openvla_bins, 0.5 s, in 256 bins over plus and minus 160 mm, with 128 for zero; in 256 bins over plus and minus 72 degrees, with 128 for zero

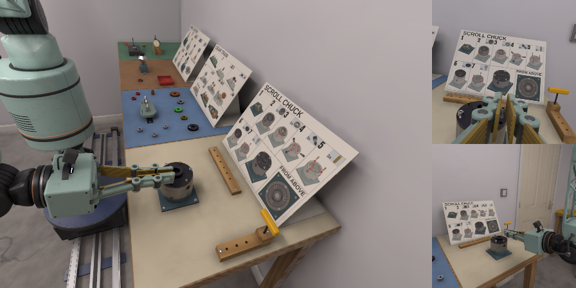R -136 83 556, 89 -2 45, 37 61 -70, 8. Base. Camera 1419, 9 -78 -62

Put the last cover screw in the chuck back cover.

127 129 130 129 128 129 0 128 128 128
